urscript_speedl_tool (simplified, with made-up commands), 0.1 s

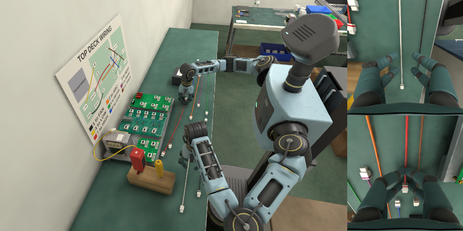R 72 806 880, -1 100 0, -98 0 21, 0, tips 19 -4 131, 19 6 132, -19 12 130, -19 -12 130. L 75 743 413, 0 100 0, 98 0 -19, 26, tips 19 21 131, 19 -21 131, -19 -21 131, -19 21 131. Base. Camera 822, 0 73 68, 100 0 0

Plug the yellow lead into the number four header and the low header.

right: speedl(in_tool([0.000, 0.000, 0.000, 0.00, 0.00, 0.00]), a=5)
right: rq_move(254)
right: set_thumb([0.000, -0.131, 0.084])
right: set_index([0.000, 0.144, 0.150])
right: set_middle([0.000, 0.000, 0.000])
right: set_ring([0.000, 0.000, 0.000])
left: speedl(in_tool([0.000, 0.000, 0.000, 0.00, 0.00, 0.00]), a=5)
left: rq_move(196)
left: set_thumb([0.000, 0.000, 0.000])
left: set_index([0.000, 0.000, 0.000])
left: set_middle([0.000, 0.000, 0.000])
left: set_ring([0.000, 0.000, 0.000])
set_base([0.000, 0.000, 0.00])
